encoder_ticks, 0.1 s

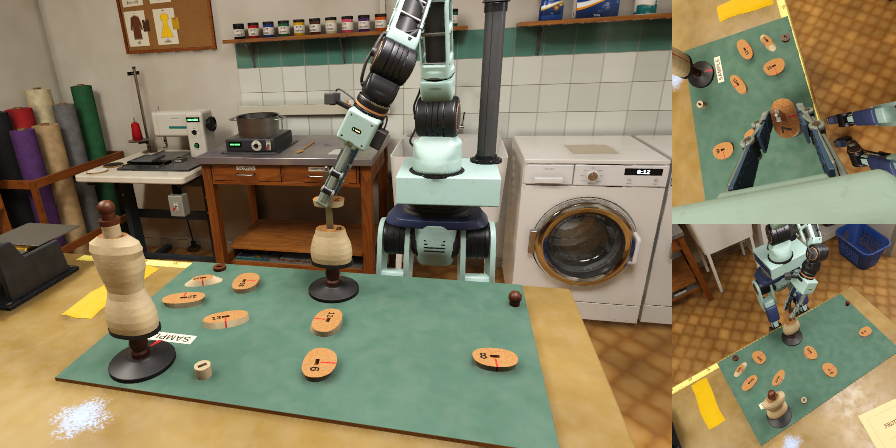R joints 7 13 -2 114 -35 55 103, 434 -198 235, -2 -47 -88, -100 2 1, 43. Torso joints 427. Base. Camera 1316 48 517, -90 -24 -36, -24 97 -5
2129,2195,2024,3346,1653,2669,3217,43,427,0,0,2048

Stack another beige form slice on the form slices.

2158,2233,2055,3379,1614,2612,3276,33,428,0,0,2048
